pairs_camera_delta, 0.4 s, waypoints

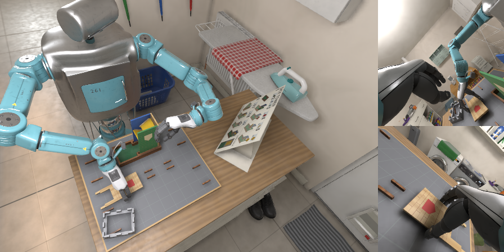R -280 266 917, -5 57 82, 52 72 -47, 77, tips 15 -2 125, 21 89 126, 4 90 126. L -104 46 807, -61 69 38, 64 15 75, 24, tips 15 -27 124, 21 -66 125, 4 -67 125. Base. Camera 1814, 12 -60 -79

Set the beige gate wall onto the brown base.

R: position x=+64 y=-92 z=-52 rotation rx=+11.0 ry=+21.0 rz=-12.2 grip=-14 thumb thumb_x=+1 thumb_y=+7 thumb_z=+1 index index_x=+0 index_y=-6 index_z=+0 middle middle_x=+0 middle_y=-2 middle_z=+0 | L: position x=+0 y=+0 z=+0 grip=-1 thumb thumb_x=+0 thumb_y=+0 thumb_z=+0 index index_x=+0 index_y=+0 index_z=+0 middle middle_x=+0 middle_y=+0 middle_z=+0 | base forward=+0 left=+0 turn_left=+0.0
